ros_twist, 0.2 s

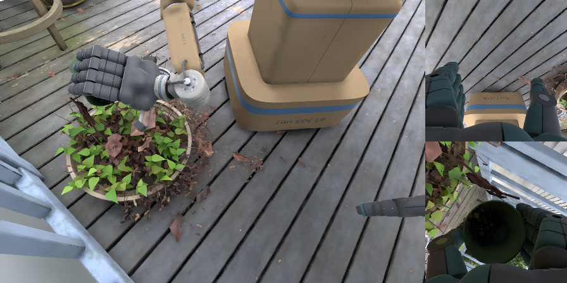R 257 -678 316, -33 -93 -18, 36 -30 88, 92, tips 0 -65 180, 43 54 183, 14 54 183, -14 54 183, -43 54 183. L 648 -2 321, -20 0 -98, 0 -100 0, 156, tips 0 97 180, 43 -93 183, 14 -93 183, -14 -93 183, -43 -93 183. Camera 708 -452 729, -51 11 -85, 12 99 6

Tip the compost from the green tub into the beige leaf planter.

right_twist: {linear: {x: 0.010, y: 0.000, z: 0.009}, angular: {x: -0.15, y: 0.33, z: 0.07}}
right_gripper: {position: 0.077}
right_thumb: {thumb_x: 0.000, thumb_y: 0.000, thumb_z: 0.000}
right_index: {index_x: 0.000, index_y: 0.000, index_z: 0.000}
right_middle: {middle_x: 0.000, middle_y: 0.000, middle_z: 0.000}
right_ring: {ring_x: 0.000, ring_y: 0.000, ring_z: 0.000}
right_little: {little_x: 0.000, little_y: 0.000, little_z: 0.000}
left_twist: {linear: {x: 0.000, y: 0.000, z: 0.000}, angular: {x: 0.00, y: 0.00, z: 0.00}}
left_gripper: {position: 0.156}
left_thumb: {thumb_x: 0.000, thumb_y: 0.000, thumb_z: 0.000}
left_index: {index_x: 0.000, index_y: 0.000, index_z: 0.000}
left_middle: {middle_x: 0.000, middle_y: 0.000, middle_z: 0.000}
left_ring: {ring_x: 0.000, ring_y: 0.000, ring_z: 0.000}
left_little: {little_x: 0.000, little_y: 0.000, little_z: 0.000}
